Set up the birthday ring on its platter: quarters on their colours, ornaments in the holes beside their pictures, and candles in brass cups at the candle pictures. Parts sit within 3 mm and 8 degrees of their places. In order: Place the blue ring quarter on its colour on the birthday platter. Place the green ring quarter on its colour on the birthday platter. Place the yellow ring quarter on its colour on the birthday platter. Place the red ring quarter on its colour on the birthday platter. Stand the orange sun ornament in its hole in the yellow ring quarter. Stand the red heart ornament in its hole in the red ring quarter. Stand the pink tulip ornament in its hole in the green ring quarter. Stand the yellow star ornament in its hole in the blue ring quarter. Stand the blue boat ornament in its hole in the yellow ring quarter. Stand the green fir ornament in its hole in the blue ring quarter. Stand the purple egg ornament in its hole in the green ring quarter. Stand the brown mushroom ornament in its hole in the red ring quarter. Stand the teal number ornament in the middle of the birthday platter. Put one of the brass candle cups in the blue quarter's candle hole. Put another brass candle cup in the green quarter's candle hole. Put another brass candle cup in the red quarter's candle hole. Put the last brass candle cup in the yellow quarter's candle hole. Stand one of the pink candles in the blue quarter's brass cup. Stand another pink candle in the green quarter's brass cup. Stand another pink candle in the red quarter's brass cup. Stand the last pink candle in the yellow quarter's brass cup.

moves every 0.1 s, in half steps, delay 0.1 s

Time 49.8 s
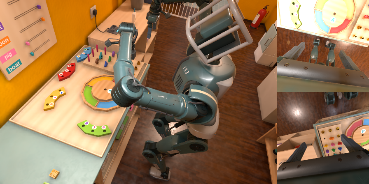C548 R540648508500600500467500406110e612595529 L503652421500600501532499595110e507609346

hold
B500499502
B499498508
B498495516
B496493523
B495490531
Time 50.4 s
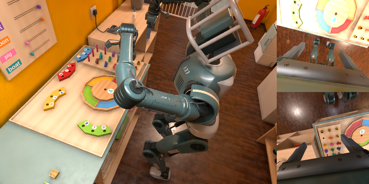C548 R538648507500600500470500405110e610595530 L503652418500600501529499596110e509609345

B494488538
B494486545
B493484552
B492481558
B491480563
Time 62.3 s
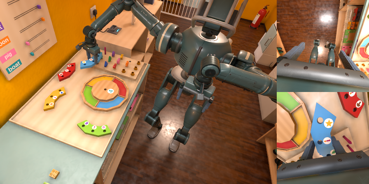C548 R447697485497600503421496561053e500611529 L578652371499600500415500553110e652609358

R552510406501518502500
R552510406501518502500
R552508404501518502500e471516456
R550508405501520502500e471504442
R550506405501520502500e477486425
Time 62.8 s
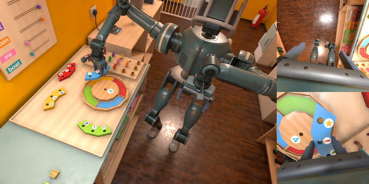C548 R462700459497600506432494573053e493615520 L578652371499600500415500553110e652609358

R549506403499518502500e483472409
R551506402499518502500
R553506402499518502500
R553506402501516502500
R551506402501516502500
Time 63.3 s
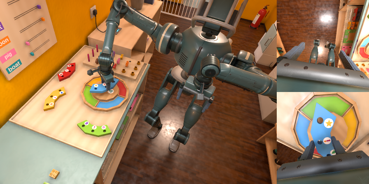C548 R476702434496600508446491584053e489609495 L578652371499600500415500553110e652609358

R548508405499518502500e510500402
R536518429499514502500e502518433
R523526456498508501500e498522455
R509518479
hold
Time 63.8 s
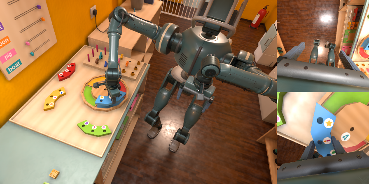C548 R486707415496600508456490589053e490610473 L578651371499600500415500553110e652609358

hold
hold
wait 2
R499508504502500499500
R498516509502502499500
R497522511502502499500
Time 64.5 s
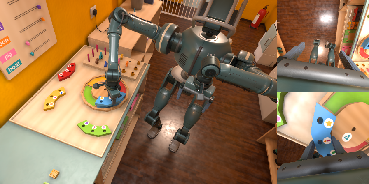C548 R486708415496600508456491589053e490610472 L578652371499600500415499553110e652609358

R497520511502502499500
hold
R501504502
R500508500
R500516500
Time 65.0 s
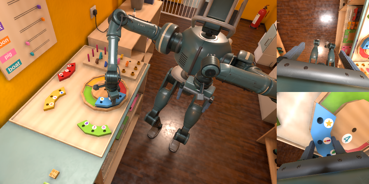C548 R486712417496599509457490590053e489612471 L578652371499600500415499553110e652609358

R499514502
R498506507
R499502504
R499504502
R499506502
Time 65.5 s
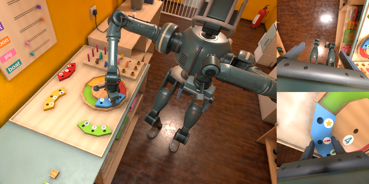C548 R485715417496600509457490590053e489613471 L578652371499600500415499552110e652609358

R501506502
R501504498
R503502495
R503502495
R502504499
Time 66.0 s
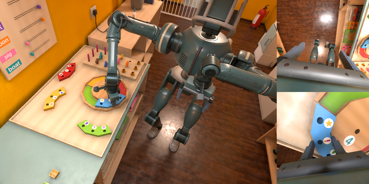C548 R485716417496599510457490590053e489614470 L578652371499600500415499553110e652609358

R500506500
R500506500
hold
hold
R500502500500500500510
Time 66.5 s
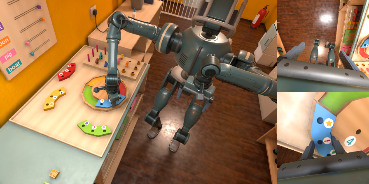C548 R485717417496599510457490590053e489614469 L578652371499600500415499553110e652609358

R500502500500500500509
R500500500
hold
hold
hold
R500488500
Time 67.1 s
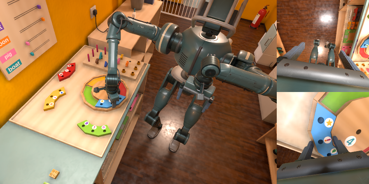C548 R485717417496599510457490590062e489614469 L578652371499600500415499553110e652609358

R500476500
R500472500
R500474500
R500484500
hold
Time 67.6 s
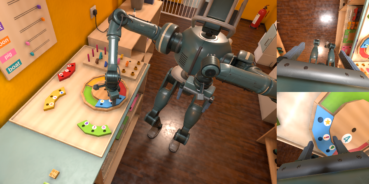C548 R485711417496599510457490590062e489611471 L578652371499600500415499553110e652609358

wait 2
B503501500
B512503499
R499500498 B525505498
B538507497
B548509497
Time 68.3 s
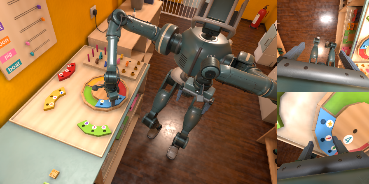C548 R484711413496599509457490590062e488611467 L576651367499600500415500553110e650609353

B555511496
B560512496
B561512496
B560512496
B555511496
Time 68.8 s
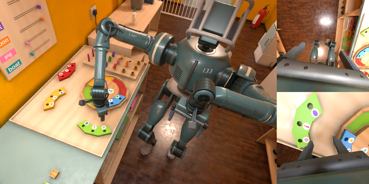C548 R472711386496599510458490590062e477611440 L564652338499600500416499554110e637609325

B547509496
B536507497
B525505498
B512502499
hold
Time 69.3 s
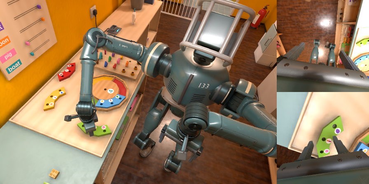C548 R462711365497599510460489591062e468611420 L553652317499600500416499555110e627609302

hold
hold
hold
hold
hold
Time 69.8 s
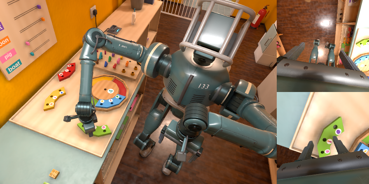C548 R462711365496599510460490591062e468611419 L553652316499600500417499555110e627609302

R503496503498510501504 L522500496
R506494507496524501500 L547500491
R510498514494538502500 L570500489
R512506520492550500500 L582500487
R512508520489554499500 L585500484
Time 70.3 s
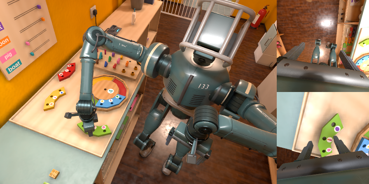C548 R463711367497600508475492597066e468610421 L562652315499600500416499555110e635611300

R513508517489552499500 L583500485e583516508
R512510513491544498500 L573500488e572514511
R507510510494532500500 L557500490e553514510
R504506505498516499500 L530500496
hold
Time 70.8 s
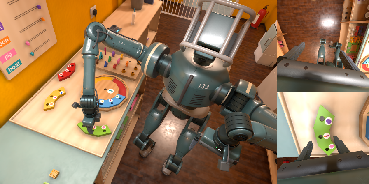C548 R466713371500600500518500598066e468608426 L582652311499600500416499555110e656615302

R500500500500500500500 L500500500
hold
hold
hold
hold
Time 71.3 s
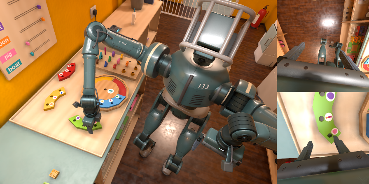C548 R466713371500600499520501598066e468608427 L584652311499600500416500555110e657616302

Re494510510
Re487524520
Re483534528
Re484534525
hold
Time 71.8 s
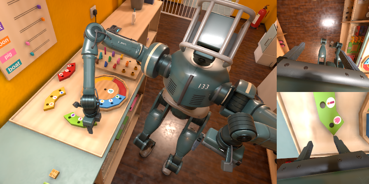C548 R466713371500600499520501598066e466612430 L584652311499600500416500555110e657616302

hold
hold
R473502514
R446504530
R428506541e492526552
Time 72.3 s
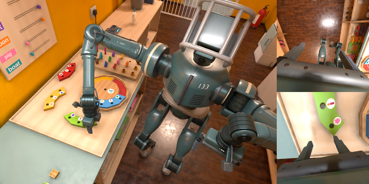C548 R464713372500600499520501598066e465615433 L584652311499600500416500555110e657616302

R423506545
R432506538
R450508529
R468516518
R482524509
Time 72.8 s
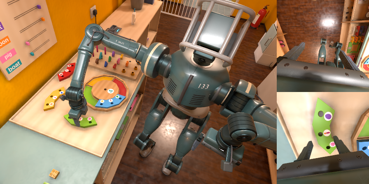C548 R447715382500600499520501598066e463620444 L584652311499600500416500555110e657616302

R491528505
R499526502
R500516500
hold
hold
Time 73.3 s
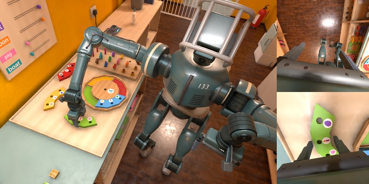C548 R444721383500600499520501598066e462623442 L584652311499600500416500555110e657616302

hold
R500500500500500500460
R500500500500500500460
R500500500500500500460
R500500500500500500460
R500500500500500500490
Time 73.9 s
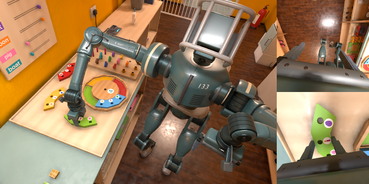C548 R444721383500600499520501598053e462623442 L584652311499600500416500555110e657616302

R500500500500500500490
R500500500500500500490
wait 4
R500478500
R499456504
R501446516
R502452530502504499500
R502468543501522498500e511510559
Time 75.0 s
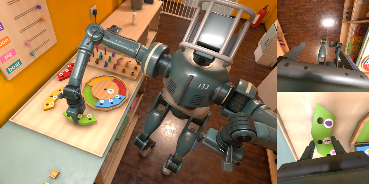C548 R444714385500600499520501598053e464621447 L584652311499600500416500555110e657616302

R504482551503540497500e511520561
R505492548503538497500
R503496539503526497500
R502498535503520497500
R502498535501520498500e511542545
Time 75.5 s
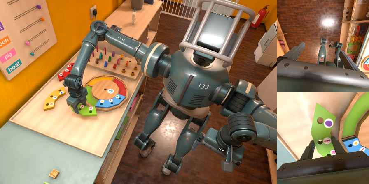C548 R445709397502600500544499590053e467625462 L584652311499600500416500555110e657616302

R500496537502520499500
R503498534502518499500e513552540
R504498528501518498500e511520524
R504496528501518498500e510482514
R503494532504518499500
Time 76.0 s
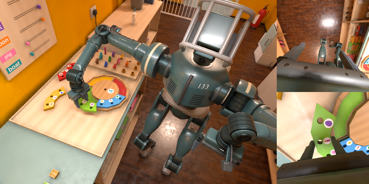C548 R445709406504600501560496580053e470636473 L584652311499600500416500555110e657616302

R502496535504518499500
R502498535502518499500e515438500
R501496533502518499500e515446500
R502494551503528497500
R503492578505542496500
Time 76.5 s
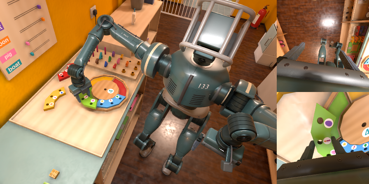C548 R446708415506600503573494568053e473622474 L584652311499600500416500555110e657616302

R503500578505544496500
R505514555506530498500
R502518529504514499500
R501510510
hold
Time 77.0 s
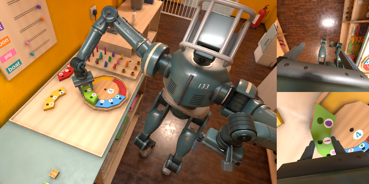C548 R447710430509599504589490544053e479611476 L584652311499600500416500555110e657616302

R500500500500500500500
hold
Re503510510
Re504526522
Re504536528
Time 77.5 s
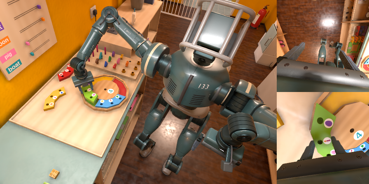C548 R446710431509599504589490544053e479612477 L584652311499600500416500555110e657616302

Re503538526
Re505534524
Re504534520
Re503534518
Re502534514
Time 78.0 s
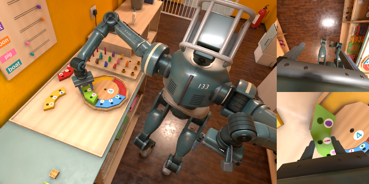C548 R447710431509599504589490544053e480622483 L584652311499600500416500555110e657616302

R499498498e504532515
Re503528512
Re503524510
Re502524508
Re502528508
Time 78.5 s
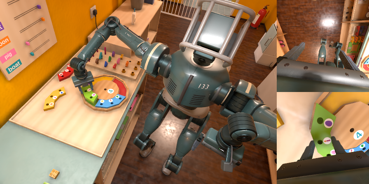C548 R447710431509599504589490544053e481630487 L584652311499600500416500555110e657616302

Re502526506
Re505522509
Re505526509
hold
Re502524506
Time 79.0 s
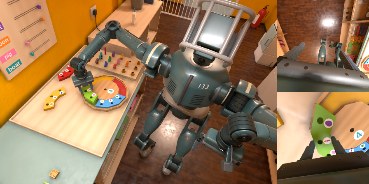C548 R447710431509599504589490544053e482637489 L584652311499600500416500555110e657616302

Re502528506
Re503526503 Le500500500
Re503522503 Le500500500
hold
hold
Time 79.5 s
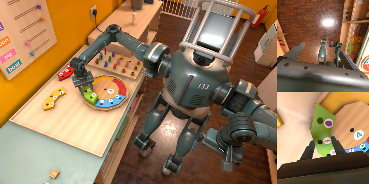C548 R447710431509599504589490544053e483643490 L584652311499600500416500555110e657616302

hold
R498506499
R495514497499502498500
R497520497
R499520498500500500500
R504514501
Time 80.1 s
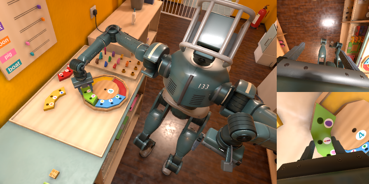C548 R446713430510599504590489543053e482643489 L584652311499600500416500555110e657616302

R507506502
R505504503
hold
R501504502
R500504500
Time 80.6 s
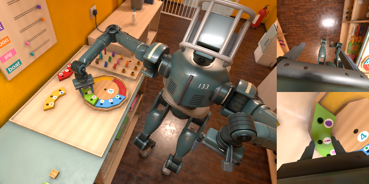C548 R447715430510599504590489543053e482643489 L584652311499600500416500555110e657616302

R498504499
R495502497
R495502497
R498504499
R498506499
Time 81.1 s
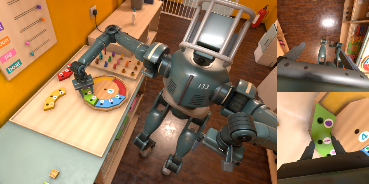C548 R446716430511599504590489543053e481643488 L584652311499600500416500555110e657616302

R500508500
hold
hold
hold
R498500499500500500510
R498500499500500500509
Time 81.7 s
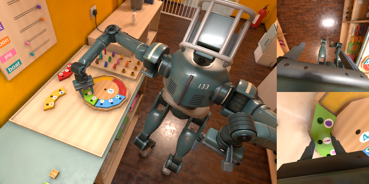C548 R447717430510599504590489543053e481643488 L584652311499600500416500555110e657616302

hold
hold
hold
hold
R494476500
R487456499500496500504
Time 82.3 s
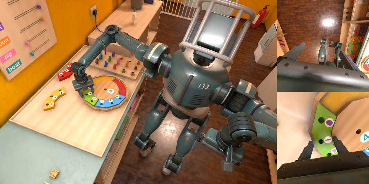C548 R446717430510599504590489543062e481643488 L584652311499600500416500555110e657616302

R479464498499474498500e496504493
R470484496499450498500e485506483
R457494496499436496500e478502475
R451498495499432496500
R448500494497432497500
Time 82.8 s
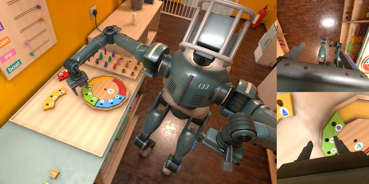C548 R438710429510599507567488573066e478644485 L584652311499600500416500555110e657616302

R448500494498432499500
R448500494496432499500
R448500494496430499500
R446500492496430499500
R448500492496432499500
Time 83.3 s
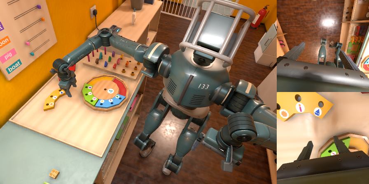C548 R424710428506599509509491599066e472643477 L584652311499600500416500555110e657616302

R448498494495432497500
R448498494496432499500
R448500492496432499500
R448500492494432500500
R448500492494432500500
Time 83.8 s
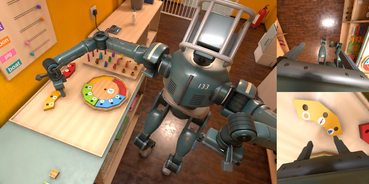C548 R410710426503600507449496586066e467643468 L584652311499600500416500555110e657616302

R448500492494430500500e483496461
R454500492494430500500e483494463
R459500493492436500500
R465512495494452500500
R472524496498470501500
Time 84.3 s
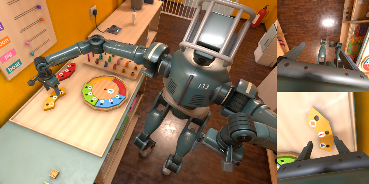C548 R397710424500600500409500541066e463643458 L584652311499600500416500555110e657616302

R484520496498486501500
R496506499
hold
hold
R502518499
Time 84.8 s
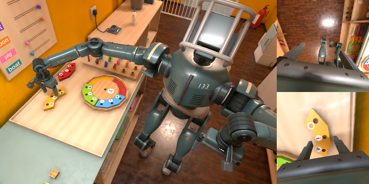C548 R394713423500600499405501532066e462645453 L584652311499600500416500555110e657616302

R504536501
R504540501
R502532499
R500518500
R500506500501502502500
